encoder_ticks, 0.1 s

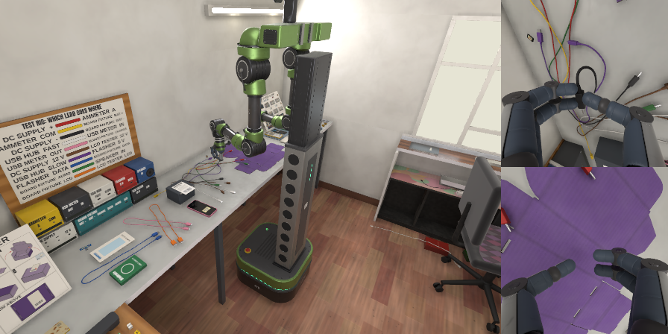R joints 16 -8 96 22 -106 29, 415 -272 873, 29 -4 -96, 65 -72 23, 23, tips 0 -21 129, 12 20 130, -12 20 130. L joints -18 -9 106 -3 -112 -3, 420 119 924, 40 -12 -91, -85 33 -41, 5, tips 0 6 127, 12 -17 129, -12 -15 130. Torso joints 787. Base. Camera -613 1276 1757, 48 -72 -50, -83 -56 2
2235,1959,3139,2299,842,2383,23,0,-21,129,12,20,130,-12,20,130,1848,1950,3251,2017,768,2011,5,0,6,127,12,-17,129,-12,-15,130,787,0,0,2048

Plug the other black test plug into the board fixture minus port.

2235,1960,3138,2299,842,2383,23,0,-21,129,12,19,130,-12,20,131,1868,1943,3264,2150,771,2248,0,0,1,124,12,-15,129,-12,-9,128,787,0,0,2048
